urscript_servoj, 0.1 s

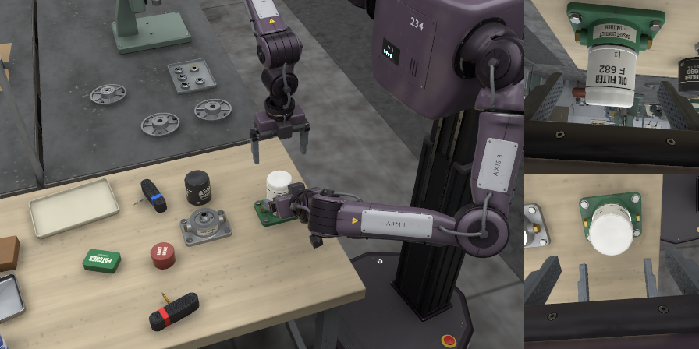R joints 102 36 -113 122 -72 -1 94, 370 -119 999, 0 -1 -100, -99 17 -1, 110. L joints 25 29 -49 92 -62 -3 19, 380 -58 903, -13 -80 -59, 99 -15 0, 100. Torso joints 830. Base. Camera 859 814 1859, -32 -68 -66, -89 45 -3
servoj([1.7740, 0.6241, -1.9669, 2.1347, -1.2549, -0.0139, 1.6445]) # right
rq_move(0) # right
servoj([0.4398, 0.4998, -0.8616, 1.6038, -1.0812, -0.0536, 0.3284]) # left
rq_move(24) # left
set_torso([0.830])
set_base([0.000, 0.000, 0.0000])

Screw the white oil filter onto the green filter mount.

servoj([1.8989, 0.6196, -1.9896, 2.1707, -1.2454, 0.0920, 1.6773]) # right
servoj([0.4411, 0.5977, -0.8029, 1.6566, -1.1395, 0.0211, 0.3428]) # left
rq_move(0) # left
set_base([0.000, 0.000, -0.0001])
